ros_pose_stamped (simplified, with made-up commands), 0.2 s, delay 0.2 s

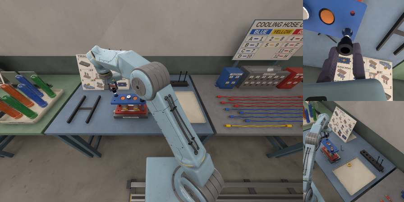R 495 432 215, 0 0 -100, -50 86 0, 29. Base. Head 0 47. Camera 20 184 617, 68 0 -73, 0 -100 0
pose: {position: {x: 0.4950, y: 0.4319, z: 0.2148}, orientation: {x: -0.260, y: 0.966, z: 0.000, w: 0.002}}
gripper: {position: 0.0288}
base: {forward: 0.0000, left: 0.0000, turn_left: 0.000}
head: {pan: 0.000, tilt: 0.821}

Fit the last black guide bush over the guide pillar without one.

pose: {position: {x: 0.4957, y: 0.4313, z: 0.2084}, orientation: {x: -0.256, y: 0.967, z: 0.001, w: -0.002}}
gripper: {position: 0.0002}
base: {forward: -0.0001, left: 0.0001, turn_left: 0.001}
head: {pan: -0.002, tilt: 0.821}
